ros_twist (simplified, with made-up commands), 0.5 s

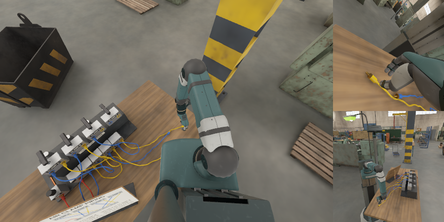R 356 65 877, -5 9 -99, -93 -37 1, 26, tips 15 26 124, 21 67 125, 4 67 126. Base. Head 3 63. Camera 3 176 1811, 45 2 -89, 5 -100 0

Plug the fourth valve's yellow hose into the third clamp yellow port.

twist: {linear: {x: 0.014, y: 0.011, z: 0.000}, angular: {x: 0.00, y: 0.00, z: 0.02}}
gripper: {position: 0.026}
thumb: {thumb_x: 0.000, thumb_y: 0.000, thumb_z: 0.000}
index: {index_x: 0.000, index_y: 0.000, index_z: 0.000}
middle: {middle_x: 0.000, middle_y: 0.000, middle_z: 0.000}
cmd_vel: {linear: {x: 0.000, y: 0.000}, angular: {z: 0.000}}
head: {pan: 0.00, tilt: 0.00}
